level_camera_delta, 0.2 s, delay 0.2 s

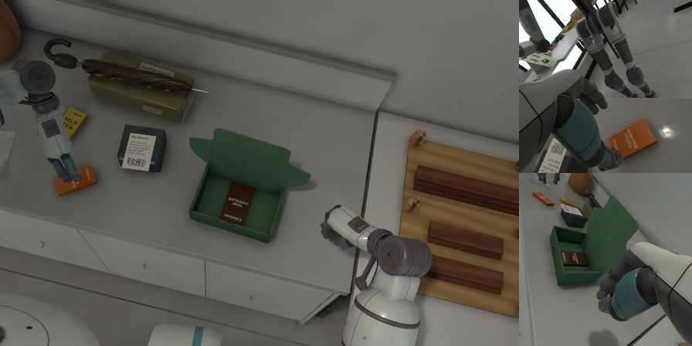R 289 1141 372, -7 99 11, -55 -13 82, 0, tips 20 50 153, 30 65 155, 6 64 154. L -413 1215 584, 5 100 -1, -42 3 91, 80, tips 21 -8 153, 30 -109 155, 6 -108 154. Base. Camera 1342, 8 90 42, 100 -9 0

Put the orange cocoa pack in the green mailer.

R500500500t501502500i500497500m500500500 L498580496500499501501t500500500i500500500m500501500 B500500500
